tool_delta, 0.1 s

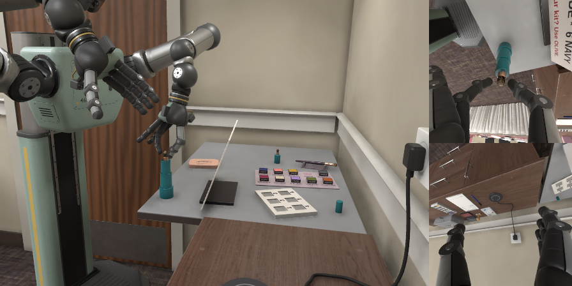R -180 107 707, 56 77 -30, 47 1 88, 126, tips 0 -75 145, 23 74 147, 0 74 147, -23 74 147. L -145 291 1035, -24 95 -20, 78 7 -62, 26, tips 0 22 145, 23 -100 132, 0 -22 147, -23 -99 132. Base. Camera 440, 0 25 97, 100 -1 0

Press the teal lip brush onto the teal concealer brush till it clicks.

R500500500500500500500 L518499473501502500493t500499500i500497497m500502500r500498497 B500500500
